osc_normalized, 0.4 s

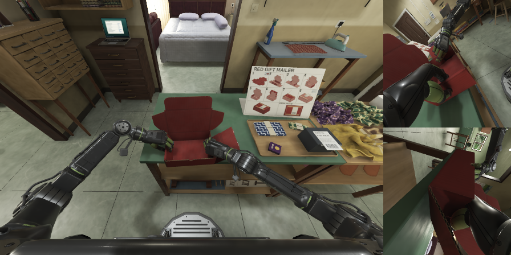R 486 -98 845, 91 5 -42, -4 100 2, 0, tips 15 38 124, 23 51 126, 6 51 125, -10 43 56, -22 42 51. L 433 127 851, 2 -27 -96, -7 96 -27, 11, tips 15 -40 123, 23 -66 126, 6 -66 126, -10 -40 60, -21 -40 54. Base. Head 0 49. Camera 100 0 1401, 66 0 -75, 0 -100 0

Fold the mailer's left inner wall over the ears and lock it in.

[0.000, 0.000, 0.000, 0.000, 0.000, 0.000, 1.00, 0.000, 0.000, 0.000, 0.000, 0.000, 0.000, 0.001, 0.006, 0.004, 0.000, 0.000, 0.000, 0.000, 0.000, 0.000, 0.000, 0.006, 0.000, -0.087, -0.007, -0.002, 1.00, -0.001, 0.009, 0.006, 0.004, 0.007, -0.001, -0.001, 0.008, 0.000, 0.000, -0.006, -0.007, -0.005, -0.007, -0.017, 0.000, 0.000, 0.000, 0.000, 0.000]
